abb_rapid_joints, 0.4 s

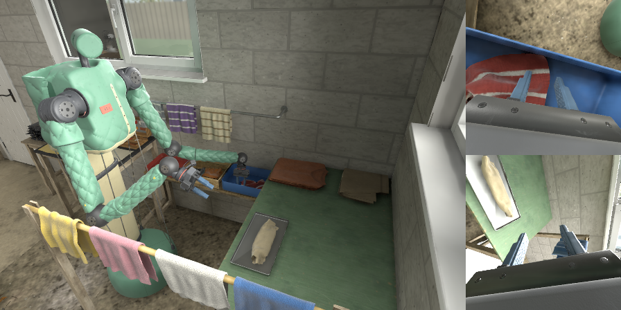R joints 13 13 -12 121 -1 -70 -71, 800 -216 1176, 88 -1 -47, 47 -1 88, 60. L joints 13 9 24 64 19 -84 -118, 670 496 648, 4 -29 -96, -100 -1 -4, 43. Torso joints 944. Base. Camera 1306 -1072 1974, -34 78 -53, 93 37 -6
T_ROB_R: MoveAbsJ [13.1,13.3,-12.2,120.8,-1.1,-70.2,-71.3], vmax, fine, tool0;
T_ROB_R: g_MoveTo 60.1;
T_ROB_L: MoveAbsJ [13.0,9.0,24.1,63.6,19.2,-84.4,-118.1], vmax, fine, tool0;
T_ROB_L: g_MoveTo 43.4;
Set_torso [944.1];
Set_base [0.0,0.0,0.0];

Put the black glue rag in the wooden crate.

T_ROB_R: MoveAbsJ [13.1,13.3,-12.2,120.7,-1.1,-70.2,-71.3], vmax, fine, tool0;
T_ROB_L: MoveAbsJ [13.1,9.1,24.0,62.4,19.2,-83.3,-118.4], vmax, fine, tool0;
